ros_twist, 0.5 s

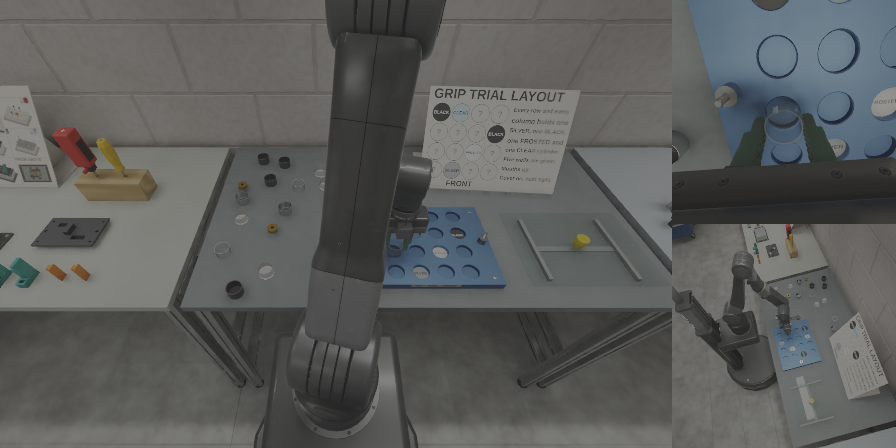R 381 -152 52, 0 0 -100, 0 -100 0, 38. Base. Head 0 49. Camera -91 -1 670, 66 0 -75, 0 -100 0

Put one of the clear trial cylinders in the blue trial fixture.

twist: {linear: {x: 0.002, y: 0.004, z: -0.014}, angular: {x: 0.00, y: 0.00, z: 0.00}}
gripper: {position: 0.034}
cmd_vel: {linear: {x: 0.000, y: 0.000}, angular: {z: 0.000}}
head: {pan: 0.00, tilt: 0.00}
